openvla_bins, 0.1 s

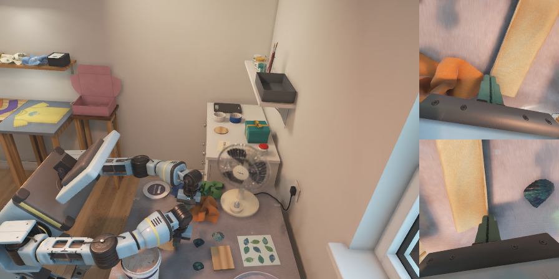R -152 468 1342, -19 77 61, 98 18 7, 2. L -122 370 1505, -20 89 41, -98 -19 -7, 2. Base. Camera 1129, 6 -85 -52

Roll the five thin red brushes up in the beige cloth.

128 128 128 128 128 128 31 128 128 128 128 128 128 37 128 128 128
